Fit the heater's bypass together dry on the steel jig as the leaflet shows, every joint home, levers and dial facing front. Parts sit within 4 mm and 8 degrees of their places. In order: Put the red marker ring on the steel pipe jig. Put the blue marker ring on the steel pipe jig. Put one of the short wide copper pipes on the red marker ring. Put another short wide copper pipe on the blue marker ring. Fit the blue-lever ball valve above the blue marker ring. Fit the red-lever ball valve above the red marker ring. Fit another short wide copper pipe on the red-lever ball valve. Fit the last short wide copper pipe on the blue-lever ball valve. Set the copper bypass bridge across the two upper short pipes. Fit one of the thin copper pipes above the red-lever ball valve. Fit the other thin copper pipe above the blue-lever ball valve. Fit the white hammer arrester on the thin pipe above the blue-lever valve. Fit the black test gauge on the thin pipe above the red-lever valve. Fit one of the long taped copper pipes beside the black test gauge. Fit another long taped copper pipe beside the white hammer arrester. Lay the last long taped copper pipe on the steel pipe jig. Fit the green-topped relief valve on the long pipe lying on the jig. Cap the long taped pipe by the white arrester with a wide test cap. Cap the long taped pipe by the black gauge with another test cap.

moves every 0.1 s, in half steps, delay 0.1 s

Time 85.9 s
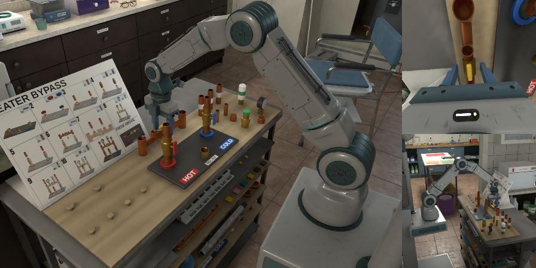C534 R471663488501600501580500440053e529555442

R500514500
hold
hold
hold
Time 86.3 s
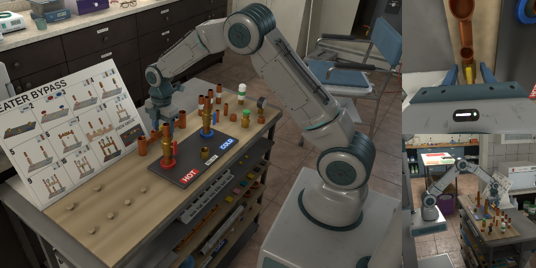C534 R471665488501600501580500440053e528556442

R500500500500500500460
R500500500500500500460
R500500500500500500460
R500500500500500500490
R500500500500500500490
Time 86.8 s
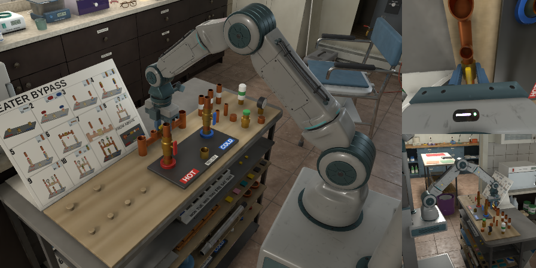C534 R471665488501600501580500440031e528556442

R500500500500500500490
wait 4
R500484500
R502468499
R507442495
R514422488e530462473
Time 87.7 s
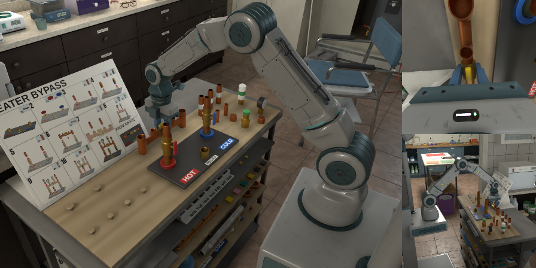C534 R471661487501600501580500440031e530553441

R525408481e539452464
R530404477
R532404478
R533404476
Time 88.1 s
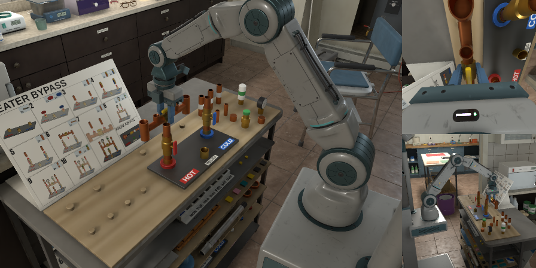C534 R475645484500600501580500440031e537545435

R532404474
R532408474
R531428476
R533448476
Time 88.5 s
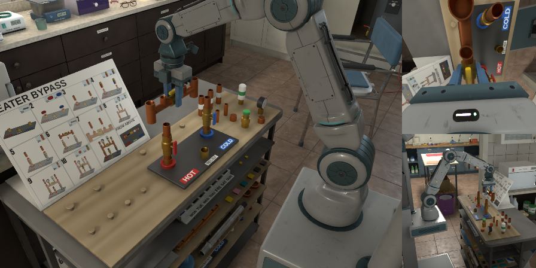C534 R483624478500600501580500440031e551535427

R540470471
R545488467
R534504473
R519512483
